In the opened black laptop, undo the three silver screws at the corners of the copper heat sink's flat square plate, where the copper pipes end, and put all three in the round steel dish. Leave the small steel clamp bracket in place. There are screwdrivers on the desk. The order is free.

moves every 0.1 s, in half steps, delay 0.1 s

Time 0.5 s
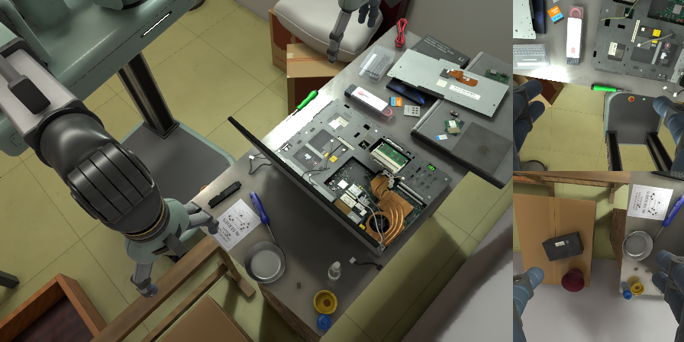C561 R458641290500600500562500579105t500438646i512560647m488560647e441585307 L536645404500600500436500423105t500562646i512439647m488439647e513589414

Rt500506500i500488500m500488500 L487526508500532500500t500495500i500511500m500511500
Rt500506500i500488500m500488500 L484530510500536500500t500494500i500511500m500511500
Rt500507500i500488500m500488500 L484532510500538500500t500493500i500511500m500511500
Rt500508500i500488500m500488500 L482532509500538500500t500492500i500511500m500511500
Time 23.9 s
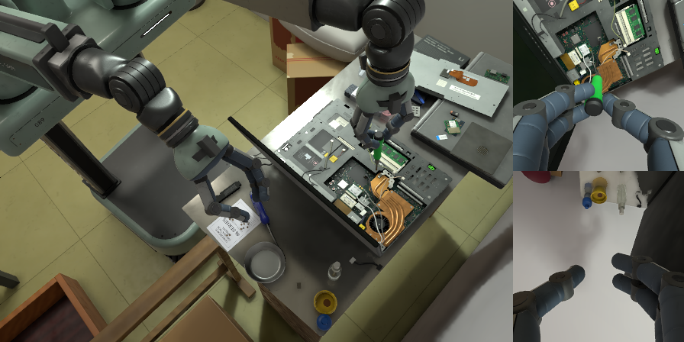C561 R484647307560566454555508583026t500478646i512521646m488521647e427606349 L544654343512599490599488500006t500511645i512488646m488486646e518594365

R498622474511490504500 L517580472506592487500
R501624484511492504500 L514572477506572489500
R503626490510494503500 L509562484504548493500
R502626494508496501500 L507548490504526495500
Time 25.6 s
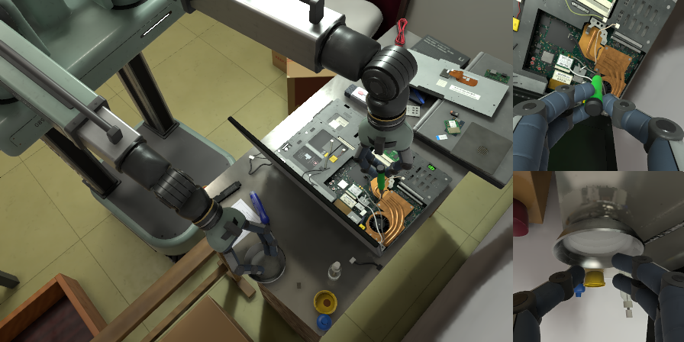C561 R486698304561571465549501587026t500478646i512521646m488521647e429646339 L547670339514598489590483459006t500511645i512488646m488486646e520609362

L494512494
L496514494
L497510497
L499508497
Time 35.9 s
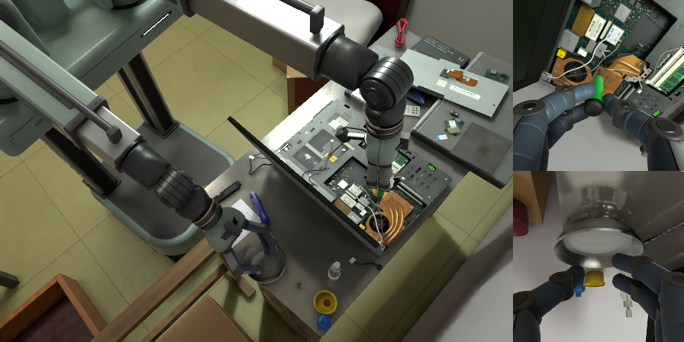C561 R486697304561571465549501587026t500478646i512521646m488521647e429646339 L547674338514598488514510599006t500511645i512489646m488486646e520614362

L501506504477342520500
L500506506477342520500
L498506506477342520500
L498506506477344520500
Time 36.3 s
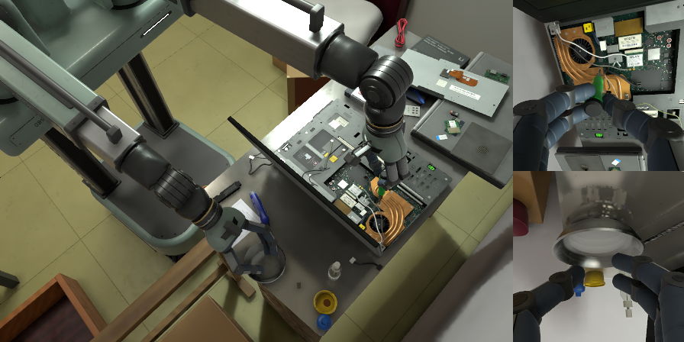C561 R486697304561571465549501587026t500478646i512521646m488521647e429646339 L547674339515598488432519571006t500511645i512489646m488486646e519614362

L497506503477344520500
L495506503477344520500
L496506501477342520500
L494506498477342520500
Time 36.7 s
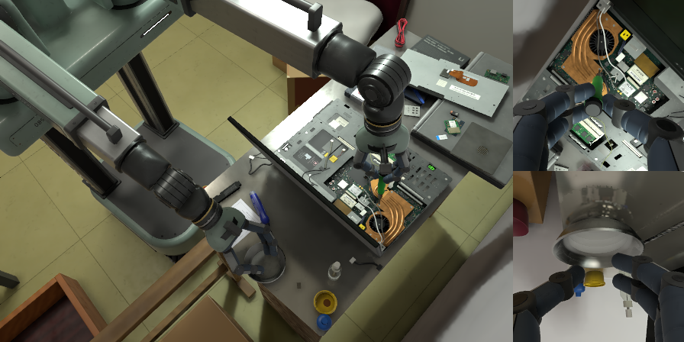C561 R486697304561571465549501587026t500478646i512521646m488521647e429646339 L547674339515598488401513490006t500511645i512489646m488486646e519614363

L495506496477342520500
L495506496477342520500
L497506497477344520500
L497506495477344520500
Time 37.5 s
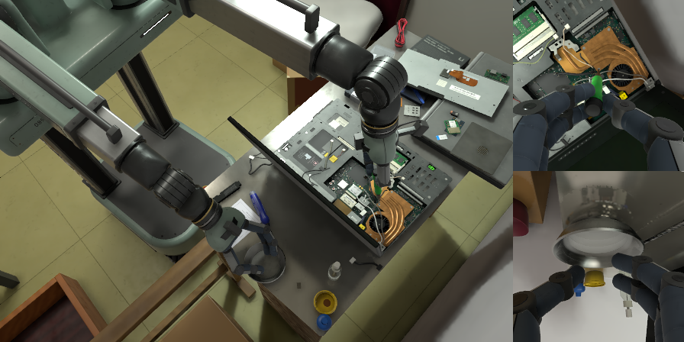C561 R486697304561571465549501587026t500478646i512521646m488521647e429646339 L545675338514598488530484406006t500511645i512489646m488486646e518614362

hold
hold
hold
hold
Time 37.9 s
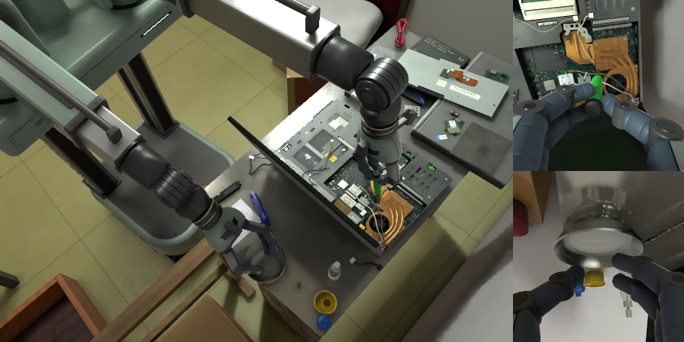C561 R486697304561571465549501587026t500478646i512521646m488521647e429646339 L545675338514598488553482417006t500511645i512489646m488486646e518614362

L499502502506536496500
L499498502511574491500
L501498504517614487500
L501498504520638483500
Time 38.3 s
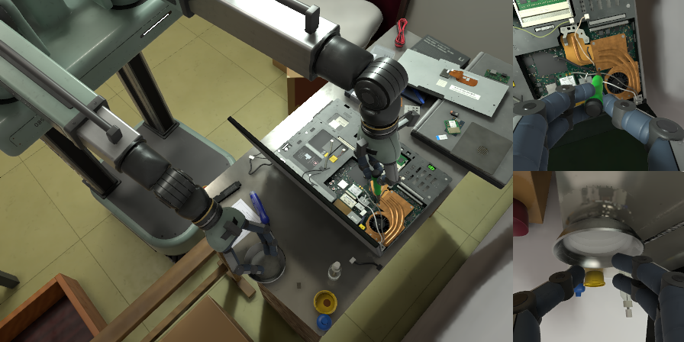C561 R486697304561571465549501587026t500478646i512521646m488521647e429646339 L545674338514598488532484407006t500511645i512489646m488486646e518614362

L503500505521650481500
L503500505521654481500
L505498504521654481500
L505498504523654480500
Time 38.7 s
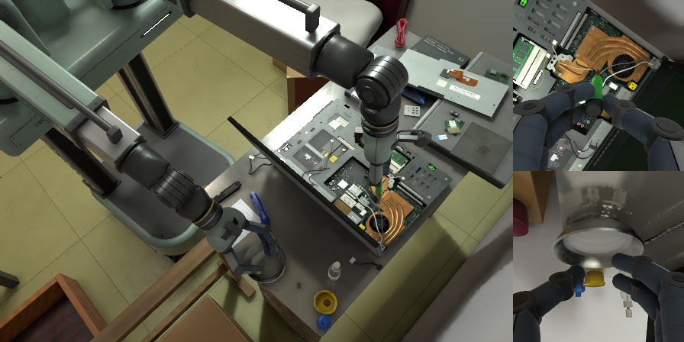C561 R486697304561571465549501587026t500478646i512521646m488521647e429646339 L546674339514598488450496413006t500511645i512488646m488487646e518614363

L506498502523656480500
L504498501523656480500
L504498499523656480500
L504498499523654482500
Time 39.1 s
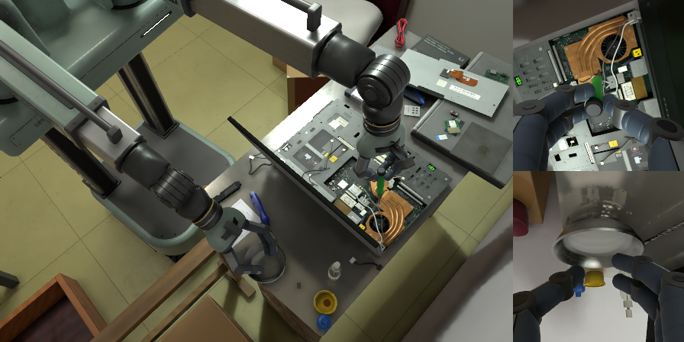C561 R486697304561571465549501587026t500478646i512521646m488521647e429646339 L547674339514598488402512483006t500511645i512488646m488486646e519614363

L505498497523654482500
L503498497523656482500
L504498495523656480500
L502498494521656480500
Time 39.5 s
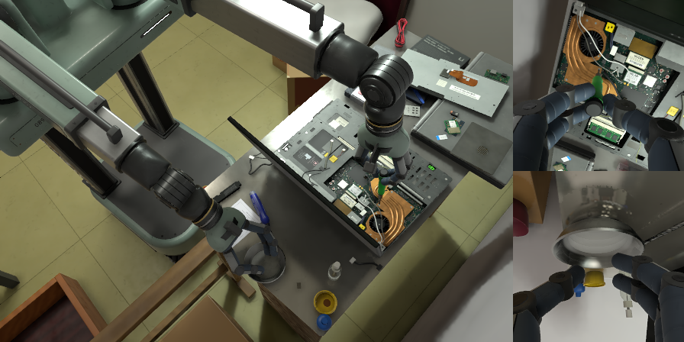C561 R486698304561571465549501587026t500478646i512521646m488521647e429646339 L547674339514598488427518566006t500511645i512488646m488486646e520614362

L500498494521656480500
L497498495523656482500
L497498495523654480500
L497498497523654480500
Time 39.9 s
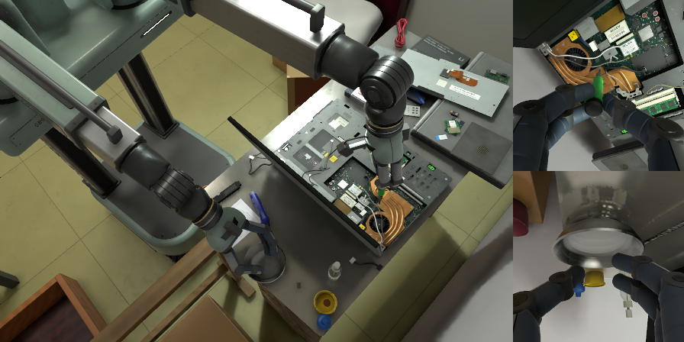C561 R486698304561571465549501587026t500478646i512521646m488521647e429646339 L547674338514598488507511599006t500511645i512488646m488486646e520614362

L497500497523654480500
L494500498523656480500
L494500498523656480500
L494500500523656482500
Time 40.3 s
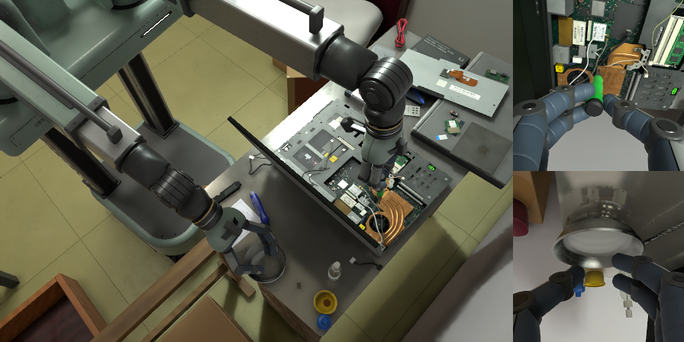C561 R486698304561571465549501587026t500478646i512521646m488521647e429646339 L547674337514598488582495558006t500511645i512488646m488486646e519614361

L494500500523656482500
L496500501523648482500
L497500501515606486500
L497500501509558492500
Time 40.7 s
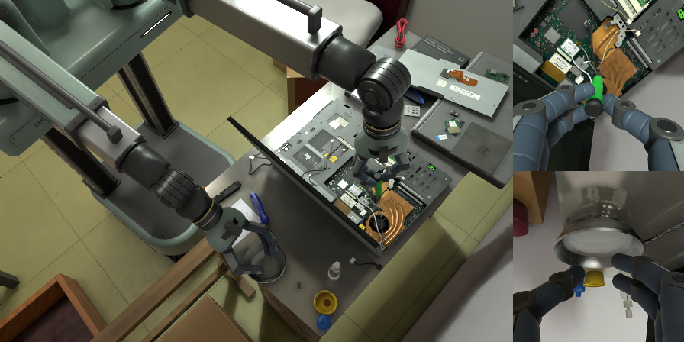C561 R486698304561571465549501587026t500478646i512521646m488521647e429646339 L546674338514598488595483475006t500511645i512488646m488486646e518614361

hold
hold
L500498500500502500500
hold
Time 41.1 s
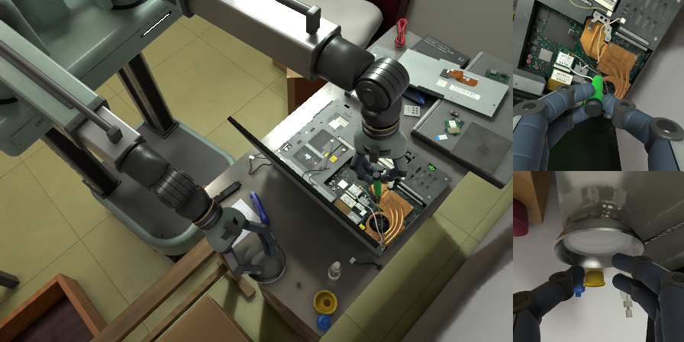C561 R486698304561571465549501587026t500478646i512521646m488521647e429646339 L546674338514598488590482460006t500511645i512488646m488486646e518614361

hold
hold
L503502499494462504500
L503504499489424509500
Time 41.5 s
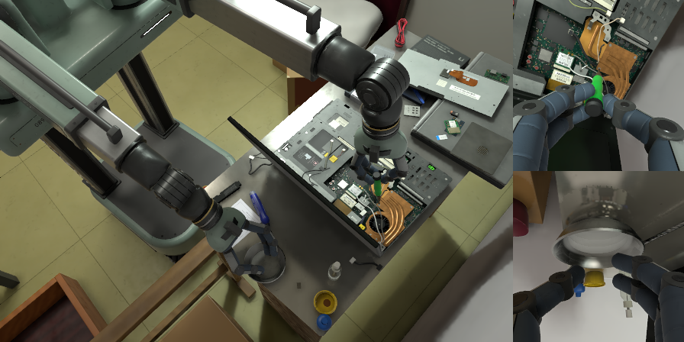C561 R486698304561571465549501587026t500478646i512521646m488521647e429646339 L546674338514598488590482460006t500511645i512488646m488486646e518614361

L505504497482384515500
L504504499480362517500
L506504500477350518500
L506504502477344520500
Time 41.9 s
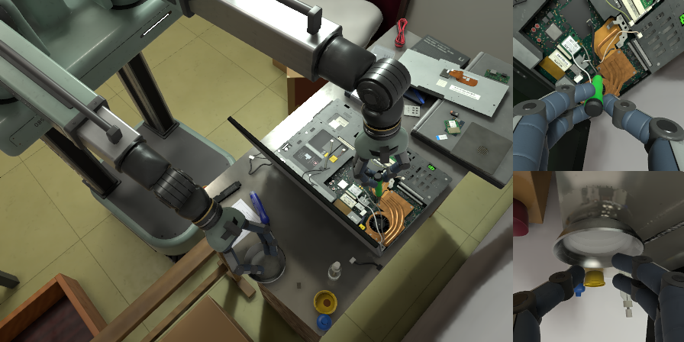C561 R486697304561571465549501587026t500478646i512521646m488521647e429646339 L546674337514598488597489522006t500511645i512489646m488486646e519614361

L506504502477344520500
L505504504477344520500
L505504504477344520500
L504504506477344520500
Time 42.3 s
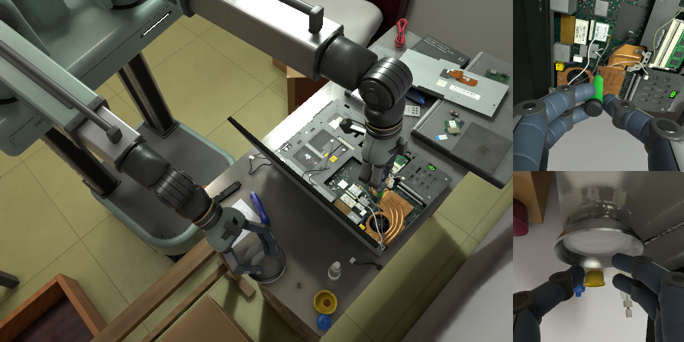C561 R486697304561571465549501587026t500478646i512521646m488521647e429646339 L547674338515598488545504589006t500511645i512489646m488486646e519614361

L503504505477342520500
L500506506477342520500
L500506506477342520500
L498506506477344520500
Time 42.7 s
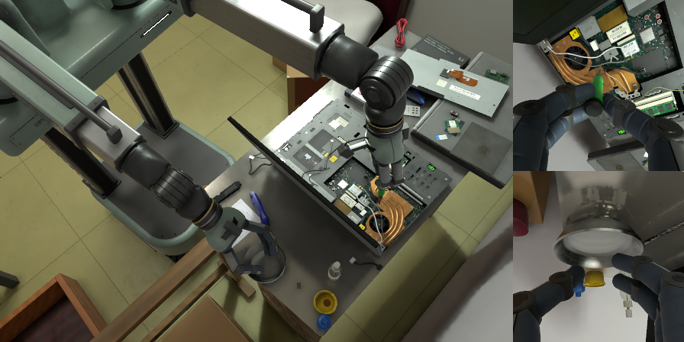C561 R486697304561571465549501587026t500478646i512521646m488521647e429646339 L547674338515598488459517590006t500511645i512489646m488486646e519614362

L498506506477344520500
L497506503477344520500
L495506503477342520500
L496506501477342520500
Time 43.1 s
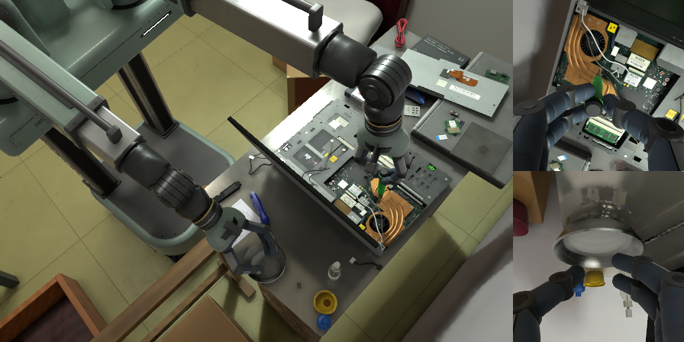C561 R486697304561571465549501587026t500478646i512521646m488521647e429646339 L547674339515598488404517523006t500511645i512489646m488486646e519614363

L496506501477344520500
L496506499477344520500
L494506498477344520500
L495506496477342520500
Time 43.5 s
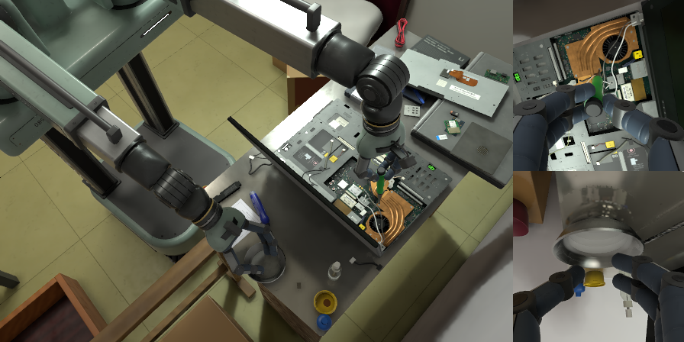C561 R486697304561571465549501587026t500478646i512521646m488521647e429646339 L546675339515598488421504439006t500511645i512489646m488486646e518614363

L496506494477342520500
L497504495477344520500
L500504494477344520500
L500504494477352518500
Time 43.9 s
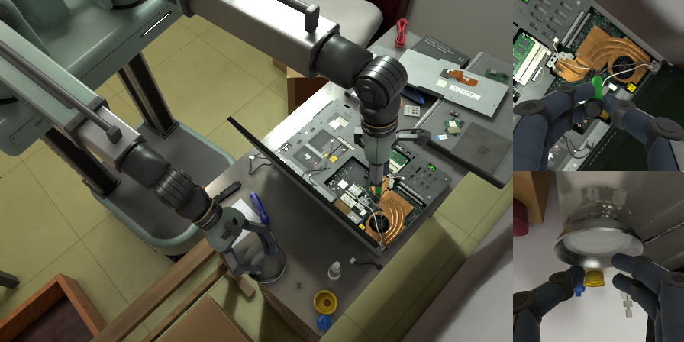C561 R486697304561571465549501587026t500478646i512521646m488521647e429646339 L545675339515598488497488401006t500511645i512489646m488486646e518614362

L501504496485392514500
L501504498491440508500
hold
hold
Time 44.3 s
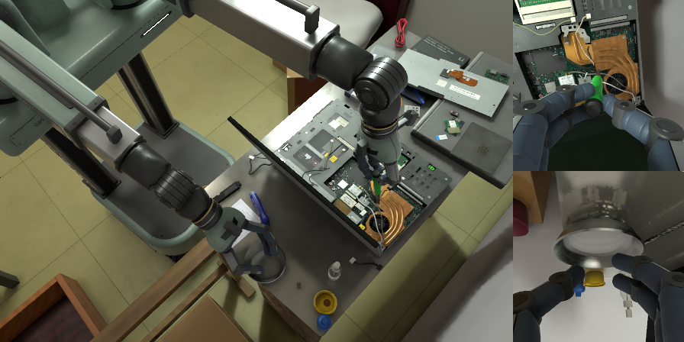C561 R486697304561571465549501587026t500478646i512521646m488521647e429646339 L545675338514598488552482416006t500511645i512489646m488486646e518614362

hold
hold
L500502500506536496500
L499500502511576491500
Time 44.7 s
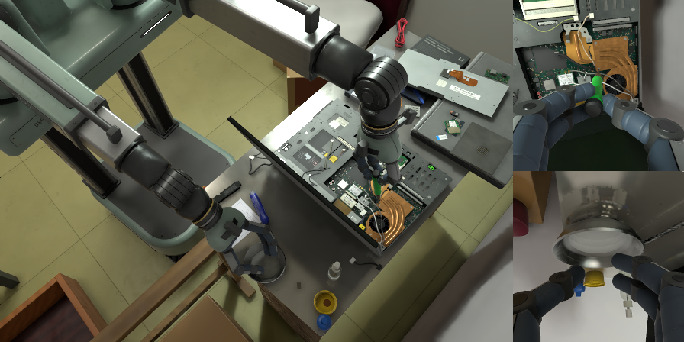C561 R486697304561571465549501587026t500478646i512521646m488521647e429646339 L545675338515598488553482417006t500511645i512489646m488486646e518614362

L499500504517616487500
L501500504520638483500
L503500505523650482500
L503500505523654480500
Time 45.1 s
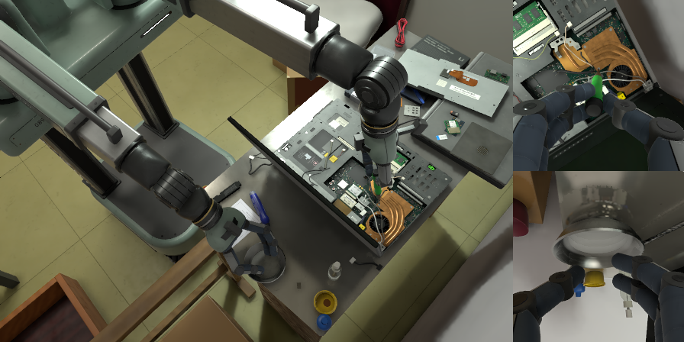C561 R486698304561571465549501587026t500478646i512521646m488521647e429646339 L545674339514598488481491402006t500511645i512489646m488487646e518614362

L504500506523654480500
L505500504523654482500
L506500502523654482500
L506498500523656482500
